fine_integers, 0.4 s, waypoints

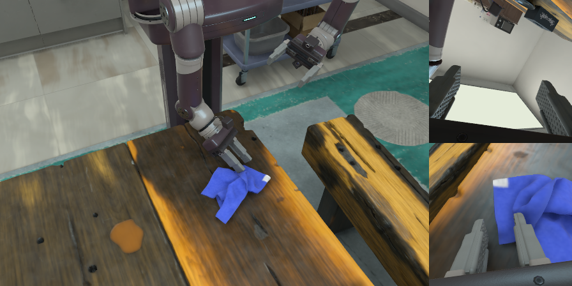R 426 -84 24, 63 44 -65, 58 -82 1, 34. L 362 71 257, 42 -91 -7, 87 42 -27, 94. Camera 1054 -474 865, -63 30 -72, 43 90 0
42639,-8447,2424,-25191,-8032,-11712,3389,36180,7080,25651,7395,15908,-10606,9400

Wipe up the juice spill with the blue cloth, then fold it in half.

42637,-8380,2343,-25195,-8020,-11667,3396,36197,7064,25672,7402,15904,-10598,9400
